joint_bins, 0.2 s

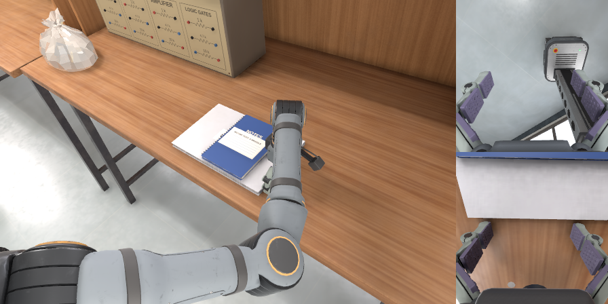R joints 16 57 75 60 -95 -57, 471 -544 5, 7 8 -99, 70 -71 -1, 106. L joints -2 134 119 129 -69 22, 403 336 228, 0 0 -100, 0 -100 0, 106. Torso joints 705. Camera -107 -461 722, 70 5 -71, -7 -99 -14

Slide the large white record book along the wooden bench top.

141 115 123 113 121 127 255 128 128 128 128 128 128 255 128
